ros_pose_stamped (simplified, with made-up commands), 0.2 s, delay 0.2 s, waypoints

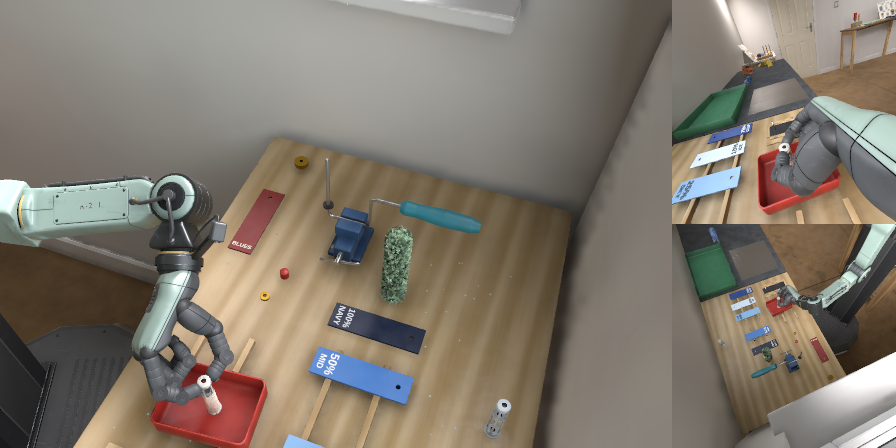R 453 -255 78, 50 -57 -65, -75 -66 0, 4, tips 23 38 129, 24 70 131, 8 54 76, -13 51 68. Base. Camera 611 -632 859, 3 64 -76, 100 -6 -1
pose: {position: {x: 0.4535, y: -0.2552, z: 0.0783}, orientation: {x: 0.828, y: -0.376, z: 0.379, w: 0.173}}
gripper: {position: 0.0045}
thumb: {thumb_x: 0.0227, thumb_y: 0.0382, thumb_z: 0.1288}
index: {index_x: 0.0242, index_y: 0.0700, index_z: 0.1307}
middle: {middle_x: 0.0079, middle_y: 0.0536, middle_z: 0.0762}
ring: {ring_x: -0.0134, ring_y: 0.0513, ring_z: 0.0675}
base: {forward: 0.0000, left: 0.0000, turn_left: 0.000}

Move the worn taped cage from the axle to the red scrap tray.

pose: {position: {x: 0.4535, y: -0.2552, z: 0.0742}, orientation: {x: 0.829, y: -0.376, z: 0.378, w: 0.172}}
gripper: {position: 0.0024}
thumb: {thumb_x: 0.0220, thumb_y: 0.0382, thumb_z: 0.1287}
index: {index_x: 0.0242, index_y: 0.0690, index_z: 0.1306}
middle: {middle_x: 0.0079, middle_y: 0.0526, middle_z: 0.0768}
ring: {ring_x: -0.0134, ring_y: 0.0505, ring_z: 0.0682}
base: {forward: 0.0003, left: 0.0000, turn_left: 0.000}
